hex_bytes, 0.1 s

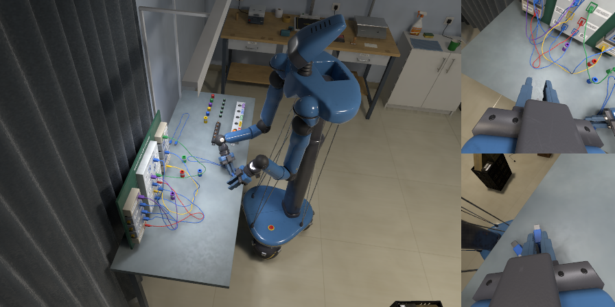R 85 1668 1480, 37 71 -60, -85 0 -53, 15. L 66 1433 1179, -69 71 -14, -20 0 98, 26. Base. Camera 1686, 3 71 70, 100 -5 0

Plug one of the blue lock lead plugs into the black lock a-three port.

8388087BB7EA828812FFF800800800800800800B9F800800800
